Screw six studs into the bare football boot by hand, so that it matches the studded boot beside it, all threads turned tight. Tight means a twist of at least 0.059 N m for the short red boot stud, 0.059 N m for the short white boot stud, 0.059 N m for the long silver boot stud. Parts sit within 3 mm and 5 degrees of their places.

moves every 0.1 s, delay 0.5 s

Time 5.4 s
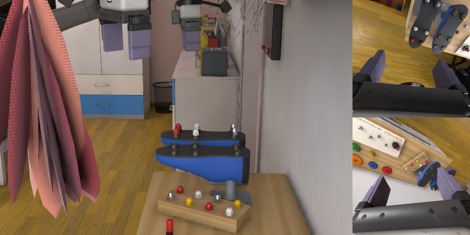C516 R478528459501600505445496583094e446492382 L510538555504600496507496400094e449509611

hold
R501504498498496498500
R503511495496490495500
R506523490495485493500
R509534485495483493500
R511544481495483492500
R512549480495483492500e498524483
R513551479496484491500e496525482
R513552479496484491500e496528482
R512549480497484491500e494528481
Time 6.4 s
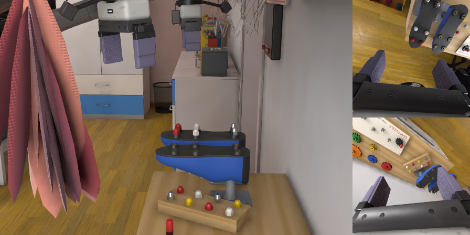C516 R480537456509600500431506572094e446496380 L510538555504600496507496400094e449509611

R511545482498483491500e492526482
R510536485498483490500
R507525490499484490500
R504513495499488493500
R502505498
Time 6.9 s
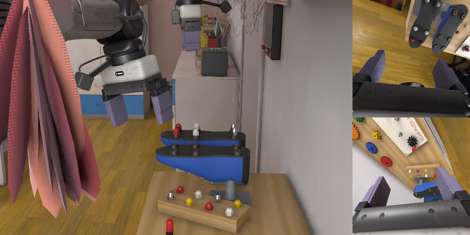C516 R486560446523597497416521551094e446507372 L510538555504600496507496400094e449509611

R501500500500499499500
hold
hold
B500501506
B500503521
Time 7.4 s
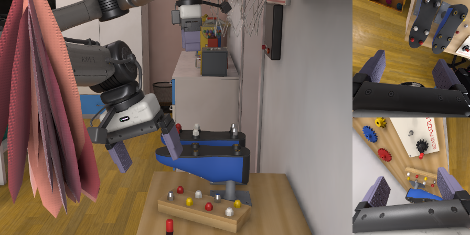C516 R490574441537593503410535527094e442517365 L510538555504600496507496400094e449509611

B500506540
B500509554
R500501503 B500510559
B501509554
B501506540
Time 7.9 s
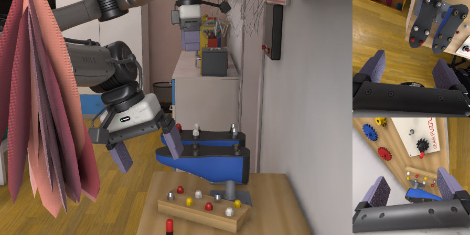C516 R491574443537593504410535526094e444517367 L509538558504600496509496400094e446509613

B501503521
hold
hold
hold
hold
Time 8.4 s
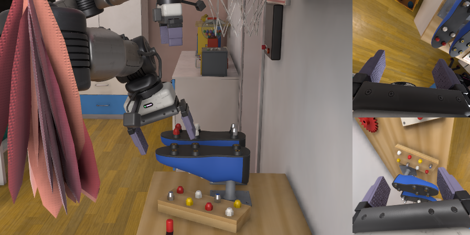C516 R497574472536593511407535509094e466518387 L494538587505600497527496404094e423509629

hold
hold
hold
R502507504498496506460
R506516508496492512460
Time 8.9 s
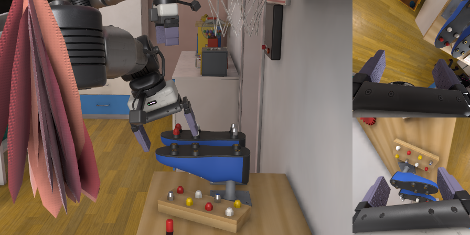C516 R498574472536593511407535508094e467518388 L493538588505600497528496404094e422509629

R512527514495490515460
R516534518494489514500
R517540520494489514460
R516543520493490513460
R513545515494492510460e515522535
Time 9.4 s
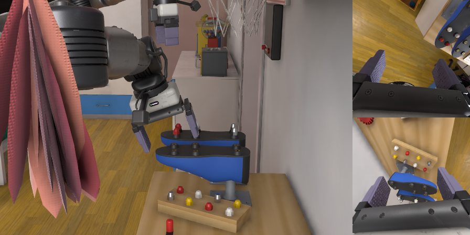C516 R499577474528596510404528502094e469518391 L493538588505600497528496404094e422509629

R510544511496494507460e511521528
R505536505498497504500
R502525502
R501512500
R501505500
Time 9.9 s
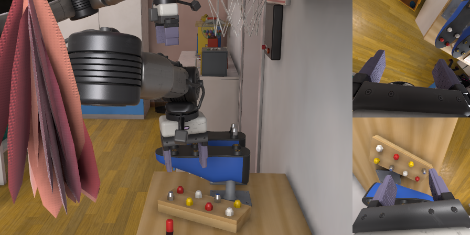C516 R506595482505600503401505484060e476527405 L494538588505600497528496404094e422509630

hold
hold
R500504500
R500510500
R499517500
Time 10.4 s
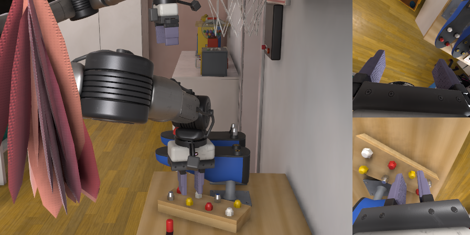C516 R508609485500600500402500480025e479535413 L494538588505600497528496404094e422509629

R499519500
R500516500
R501511500
R500506500
hold
hold
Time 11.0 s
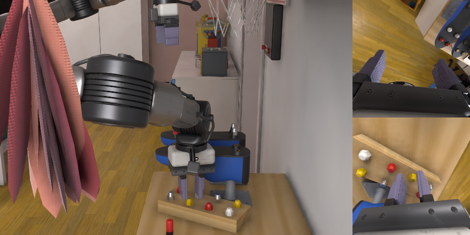C516 R508612485500600500402500480025e479537414 L494538588505600497528496404094e422509629

hold
R501499500500500500486
hold
R500500500
hold
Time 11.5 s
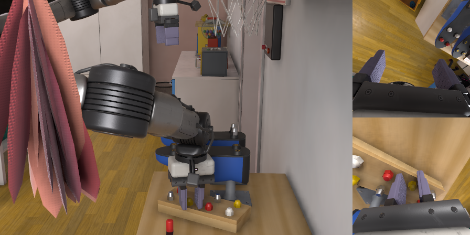C516 R508618485500600500402500480025e479540415 L494538588505600497528496404094e422509629

hold
hold
R500500499
R500500496
R500500493
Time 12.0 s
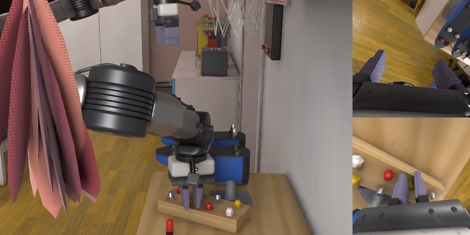C516 R508617485500600500402500480015e479540415 L494538588505600497528496404094e422509629

R500500489
R500500485
R499500483
R499500482e496495487
R499500482
R500500482
R500501484
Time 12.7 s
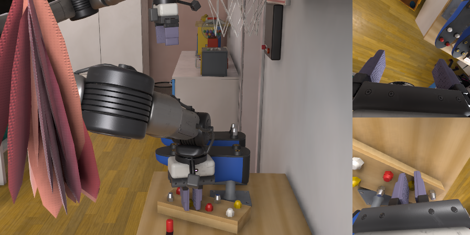C516 R508617482500600500402500480015e479540413 L494538588505600497528496404094e422509629

R499501485
R499500488
R500500491
R500500495
hold
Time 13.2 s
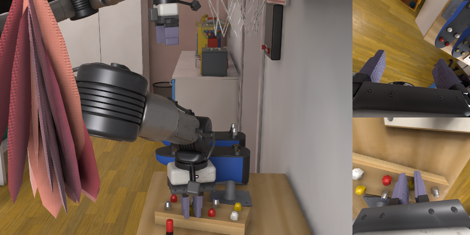C516 R508617473500600500402500480015e476539404 L494538588505600497528496404094e422509630

hold
R500500500500500500511
hold
hold
hold
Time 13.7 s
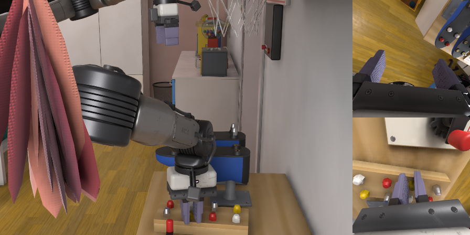C516 R508617468500600500402500480015e475538401 L494538588505600497528496404094e422509630

hold
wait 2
R500495501
R501489501500501500500
R506482501500505500500
R513480501500510500500
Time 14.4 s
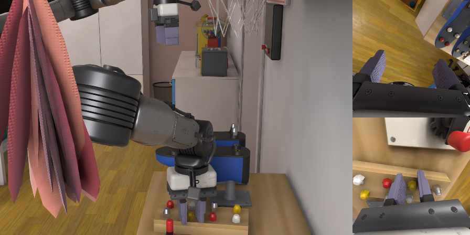C516 R508617468500600500402500480026e475538401 L494538588505600497528496404094e422509629

R521484502500515500500
R525492502500517500500
R522496502500518500500e506498513
R516498502500518500500
R508498501500512499500
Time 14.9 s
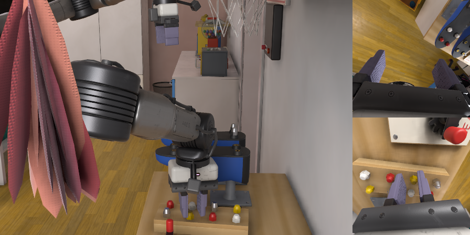C516 R510611468500600500401500487026e475536401 L493538588505600497528496404094e422509630

hold
R500500500
hold
R500500501500498500500
R501500505500492500500
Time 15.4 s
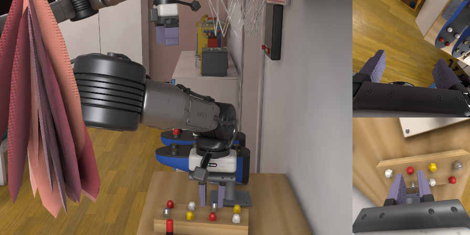C516 R520609470500600500401500516026e477535405 L494538588505600497528496404094e422509629

R502501511500484500500
R503501519500480500500
R504500524500479500500
R504499521500479500500
R503500515500481500500
R501500507499488500500e503498510
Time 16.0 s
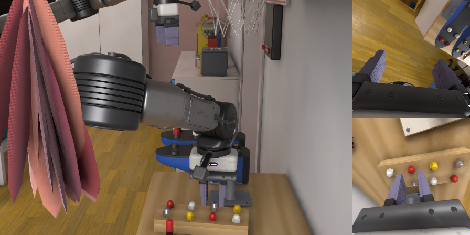C516 R520608471500600500400500509026e477535407 L494538588505600497528496404094e422509629

hold
hold
hold
R500500500
hold
